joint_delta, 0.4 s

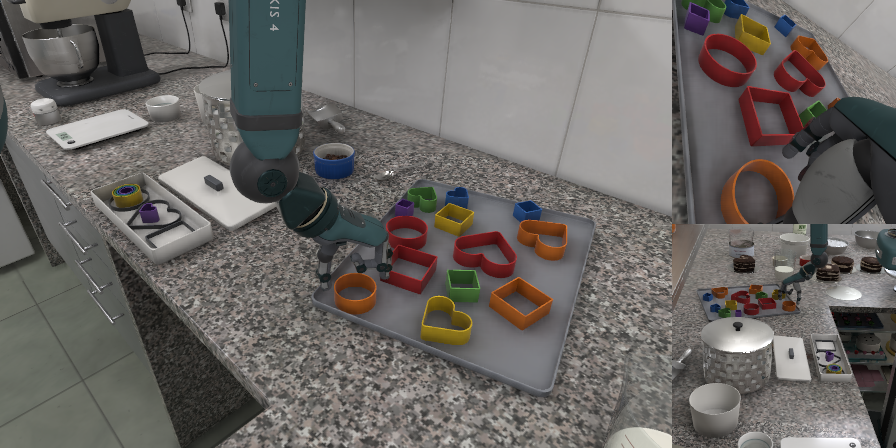R joints 13 66 121 -44 7, 489 -78 48, 2 7 -100, 95 -31 0, 49, tips 15 3 124, 15 90 125, 6 44 74. Torso joints 906. Base. Camera 190 -519 498, 43 71 -56, 84 -53 -3

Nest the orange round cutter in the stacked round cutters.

R501529480491499493t500504500i500496500m500500500
